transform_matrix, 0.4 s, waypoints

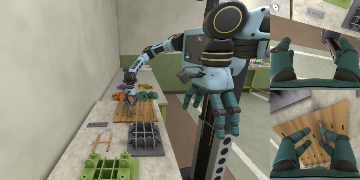R 417 -281 124, 0 0 -100, 85 -53 0, 18, tips 19 -17 131, 19 17 131, -19 17 131, -19 -17 131. L 343 381 392, 0 0 -100, 0 -100 0, 112, tips 19 66 131, 19 -66 131, -19 -66 131, -19 66 131. Base. Camera 587 637 583, -20 -92 -35, -97 23 -3
right matrix: 0.526 0.850 0.001 0.417 0.850 -0.526 0.001 -0.281 0.002 0.000 -1.000 0.124; gripper: 0.018; thumb: 0.019 -0.017 0.131; index: 0.019 0.017 0.131; middle: -0.019 0.017 0.131; ring: -0.019 -0.017 0.131
left matrix: 1.000 0.000 -0.001 0.343 0.000 -1.000 -0.001 0.381 -0.001 0.001 -1.000 0.392; gripper: 0.112; thumb: 0.019 0.066 0.131; index: 0.019 -0.066 0.131; middle: -0.019 -0.066 0.131; ring: -0.019 0.066 0.131
base: 0.000 0.000 0.000

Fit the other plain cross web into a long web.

right matrix: 0.258 0.966 -0.002 0.423 0.966 -0.258 0.004 -0.346 0.003 -0.003 -1.000 0.076; gripper: 0.019; index: 0.019 0.018 0.131; middle: -0.019 0.018 0.131; ring: -0.019 -0.018 0.131
left matrix: 1.000 -0.001 0.000 0.343 -0.001 -1.000 0.000 0.381 0.000 0.000 -1.000 0.392
